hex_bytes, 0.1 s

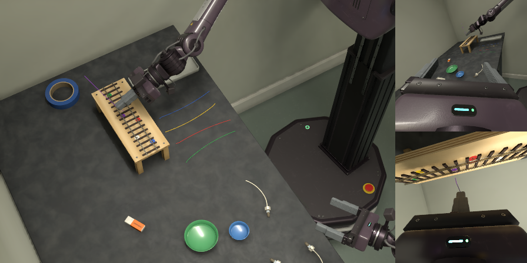R -278 1601 1092, -78 39 -48, 47 -12 -87, 0. L 303 1539 691, -87 7 48, 47 41 78, 110. Base. Camera 2604, -2 85 53, 100 3 0

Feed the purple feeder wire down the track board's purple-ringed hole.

800800800800800800FFF800800800800800800000800800800
